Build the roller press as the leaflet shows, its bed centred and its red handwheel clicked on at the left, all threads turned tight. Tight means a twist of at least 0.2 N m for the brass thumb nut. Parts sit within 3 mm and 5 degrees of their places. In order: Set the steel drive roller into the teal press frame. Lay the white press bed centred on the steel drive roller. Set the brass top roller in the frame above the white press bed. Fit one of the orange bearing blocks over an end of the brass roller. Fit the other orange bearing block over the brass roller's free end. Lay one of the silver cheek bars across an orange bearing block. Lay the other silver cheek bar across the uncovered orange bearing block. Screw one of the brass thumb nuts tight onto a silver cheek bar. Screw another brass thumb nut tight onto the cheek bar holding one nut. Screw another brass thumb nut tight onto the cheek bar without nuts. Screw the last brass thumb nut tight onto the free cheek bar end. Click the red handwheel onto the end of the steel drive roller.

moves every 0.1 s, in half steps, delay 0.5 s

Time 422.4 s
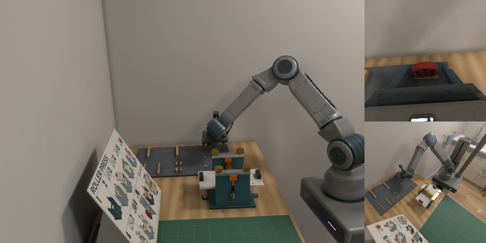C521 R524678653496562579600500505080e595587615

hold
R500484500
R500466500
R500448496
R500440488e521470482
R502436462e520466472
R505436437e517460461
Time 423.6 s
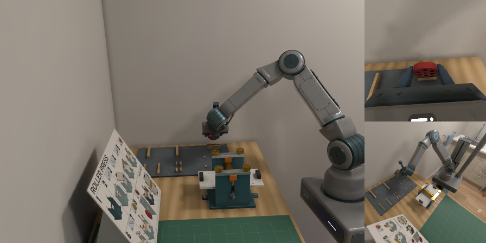C521 R524664647496562579600500505057e600577607

R507456399e501478453
R507458399e500482454
R507460399501502498500e496486457
R507464399e492490461
R507466396e489492462
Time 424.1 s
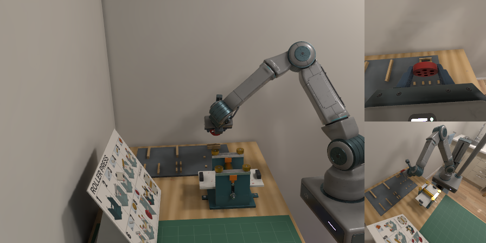C521 R526649622496562579600500505057e602568594

R508468395e485494465
R508470395e481498464
R507474396e475504466
R508478395e471506461
R506484394e476502444
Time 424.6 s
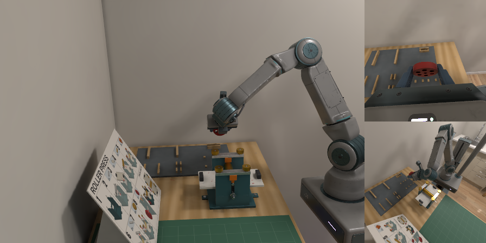C521 R528639595497561579600499504057e601564583

R507486392e481498426
R508492390e485498419
R508498390e484502421
R507508392e482510420
R508518395e479516422
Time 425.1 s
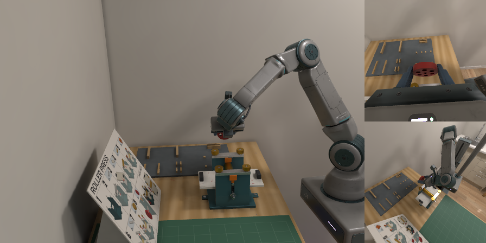C521 R530632567497561579600499504057e595565571

R507534399498500499500e473524424
R506550405e474528422
R505570421e472532430
R507584438500500500500
R504598463
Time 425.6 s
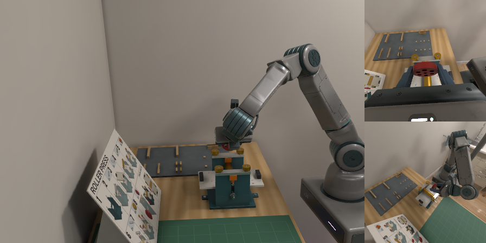C521 R532631540497561579600500504057e591565554

R501604482
R500602500
R500594509
R499570513
R500546512
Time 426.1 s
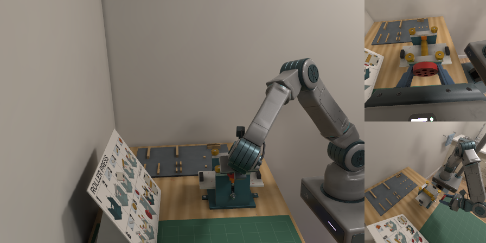C521 R534648516498561579600499503057e581576534

R501522507
hold
hold
hold
hold
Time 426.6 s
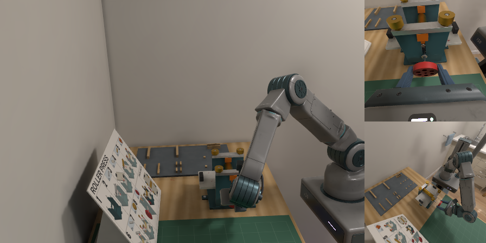C521 R534672517498562579600499503057e574584530

hold
R500498504
R500498509
R498500512
R498500512e496498511
R499500511501500503500
R500500512
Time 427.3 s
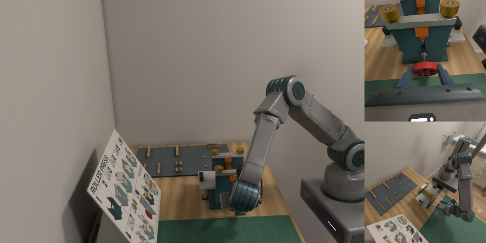C521 R534673518498562579600499504057e574584531

R500500512
R499498513
R499498513
R500498512
R500500512
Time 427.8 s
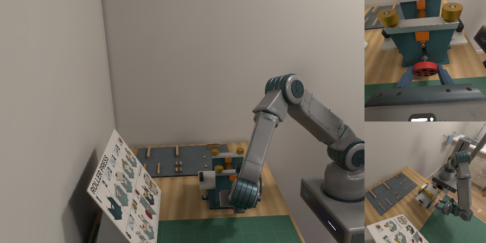C521 R533674521497562579600500504057e573583533

R500500512
R500500512
R499500511
R499500511
R500498509
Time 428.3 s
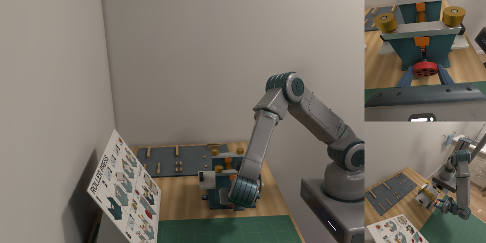C521 R533673524497562579600500503057e574582534

hold
R500500504
R501500503
hold
hold
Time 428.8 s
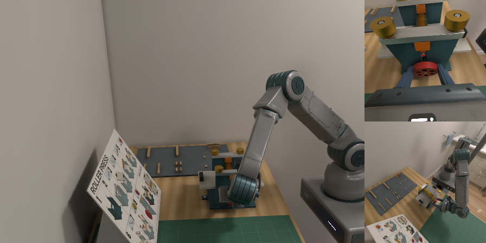C521 R533674527497562579600500504057e574581536

R501500498
R500500496
R501500494
R499500493
R499500493
R500500491
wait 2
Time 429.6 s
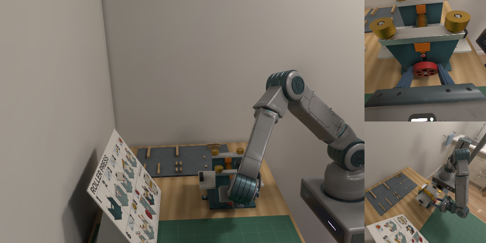C521 R533673527497562579600500504057e575581536

R500500491
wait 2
R501500494
R500500496
R501500498
R500500500
R500500500
R500500500498500499523
hold
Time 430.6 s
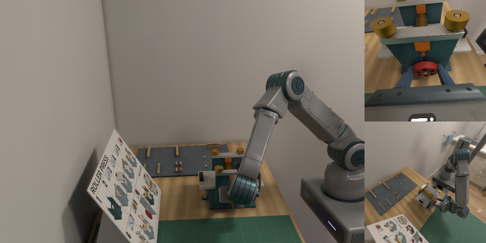C521 R533673527497561579600500504057e574581535

R500500500500500500500
R499500502
hold
hold
hold
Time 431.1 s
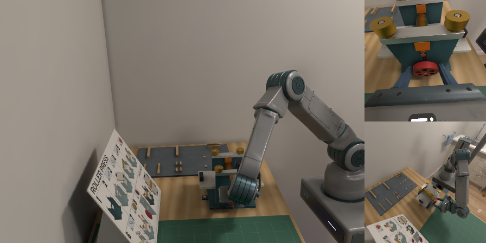C521 R533673526497562579600500504078e575581535

R501498498
hold
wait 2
R501492489
R502480476
R502464460
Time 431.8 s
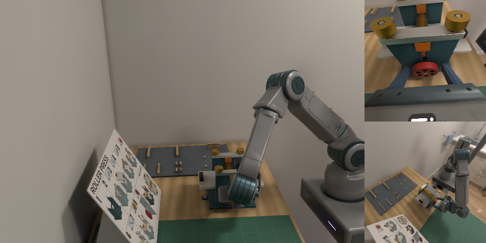C521 R533673527497562579600500504080e575581536

R502450451
R502434451
R500424459
R500422466
R500424470e528484486
R501440478e524488486
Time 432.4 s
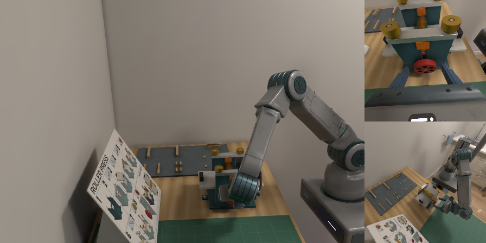C521 R534668520497562579600500504080e577580533

R501460485
R499480493
hold
hold
hold
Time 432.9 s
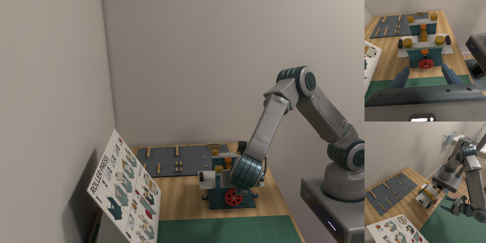C521 R534650511497562578600500504080e582576530

hold
hold
hold
hold
hold
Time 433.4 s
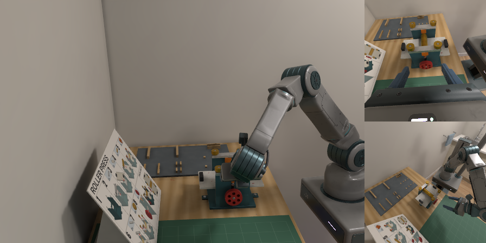C521 R534644509497562579600500504080e584575529

hold
hold
hold
hold
hold
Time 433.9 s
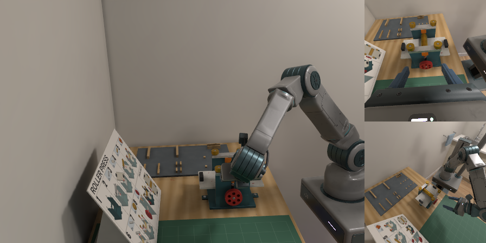C521 R534645509497562579600500504080e584575529

done
